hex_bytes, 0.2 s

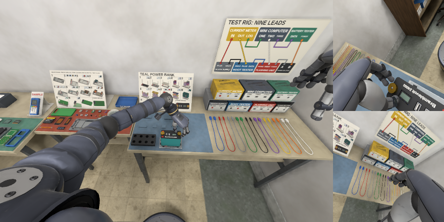R 316 181 223, 0 100 0, 34 0 94, 96, tips 15 -12 123, 21 106 124, 4 106 125, -13 107 122, -28 104 102. L 77 619 430, 0 100 0, -84 0 54, 29, tips 16 -24 125, 24 -68 126, 6 -67 125, -10 -40 63, -21 -39 58. Base. Camera 740, 0 71 70, 100 0 0

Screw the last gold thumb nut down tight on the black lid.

8008008008008008000008008008008008008008008008008008008008008008008037FD7F2800800800BA87F47F97FC8008008008008008008008018107FC801810800800800
